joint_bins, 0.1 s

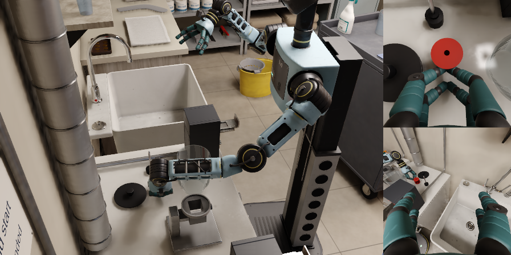R joints -7 54 40 134 -90 79 -100, 434 -295 375, 68 49 -54, 60 -80 3, 112, tips 19 -66 131, 19 66 131, -19 66 131, -19 -66 131. L joints 47 24 -33 47 65 -82 6, 586 228 30, 3 -44 -90, -100 -7 0, 0, tips 19 5 130, 19 -8 131, -19 -5 130, -19 6 130. Torso joints 791. Base. Camera 528 1241 1131, -5 -78 -62, -100 7 -1

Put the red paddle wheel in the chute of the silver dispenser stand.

128 128 128 128 128 128 128 255 128 128 128 128 128 128 128 128 128 128 128 128 128 129 128 130 128 127 129 0 128 131 130 128 123 132 128 123 132 128 133 132 128 128 128 128
